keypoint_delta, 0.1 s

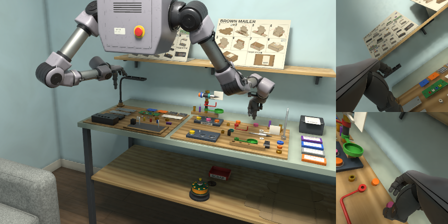R 500 515 1585, -2 100 0, -3 0 100, 40, tips 15 19 125, 23 75 126, 5 75 126, -11 40 66, -27 37 59. L -275 347 1684, 19 86 47, -34 50 -79, 96, tips 15 12 123, 26 -105 124, 5 -106 125, -16 -106 122, -40 -102 103. Base. Camera 1377, 1 30 95, 100 -2 0

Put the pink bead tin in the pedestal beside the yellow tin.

R526517514500500496508499505t500500500i500500500m500500500r500500500l500501500 L500500500t500500500m500500500l500500500 B500500500
